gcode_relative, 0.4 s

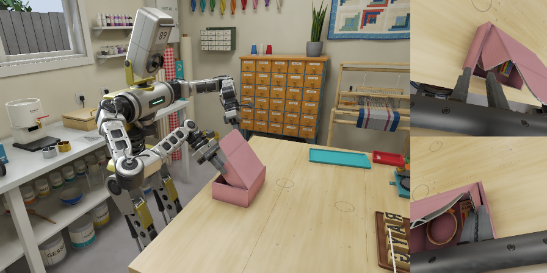R 470 -117 128, 73 -3 -69, -9 -99 -5, 2. L 448 113 168, 36 -31 -88, 12 -92 37, 26. Base. Camera 813 -962 624, -41 83 -37, 90 43 -3

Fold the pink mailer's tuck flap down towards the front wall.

T1 G91 G1 X0.0 Y0.0 Z0.0 A0.0 B0.0 C0.0 S0.2
T2 G91 G1 X1.4 Y-2.3 Z4.8 A-13.1 B9.4 C0.2 S26.2
